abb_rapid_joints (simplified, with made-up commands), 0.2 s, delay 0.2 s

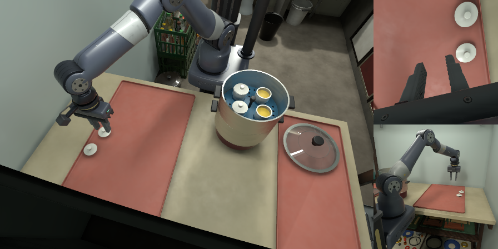R joints 31 52 52 3 73 -32, 577 -304 147, 7 1 -100, 0 -100 -1, 32. Torso joints 476. Base. Camera 835 60 738, -50 -12 -86, -25 97 1
MoveAbsJ [31.5,51.6,52.3,2.7,72.6,-32.4], v10, fine, tool0;
g_MoveTo 31.5;
Set_torso [476.1];
Set_base [0.0,0.0,0.0];

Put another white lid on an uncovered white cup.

MoveAbsJ [34.9,68.0,30.2,2.7,78.2,-35.5], v500, fine, tool0;
Set_base [-0.1,0.1,0.0];
